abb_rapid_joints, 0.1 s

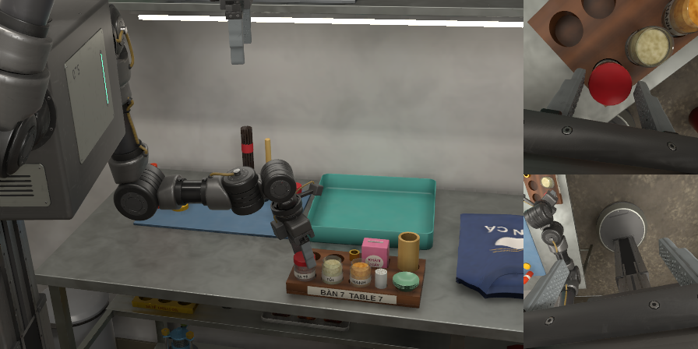R joints 157 -5 -119 99 -37 60 -154, 385 33 657, 0 0 -100, 0 -100 0, 110. L joints 1 8 -7 101 17 -88 18, 465 321 85, 24 12 -96, 46 -89 0, 60. Torso joints 923. Base. Camera 531 -1203 1004, -9 90 -42, 100 8 -5
T_ROB_R: MoveAbsJ [157.2,-4.9,-118.9,98.8,-37.5,60.3,-153.9], vmax, fine, tool0;
T_ROB_R: g_MoveTo 110.0;
T_ROB_L: MoveAbsJ [1.2,8.3,-6.7,100.9,16.9,-88.3,17.8], vmax, fine, tool0;
T_ROB_L: g_MoveTo 59.8;
Set_torso [923.3];
Set_base [0.0,0.0,0.0];

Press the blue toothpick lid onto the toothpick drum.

T_ROB_L: MoveAbsJ [1.4,8.9,-7.0,102.3,17.1,-89.9,18.1], vmax, fine, tool0;
Set_base [0.2,0.0,0.0];
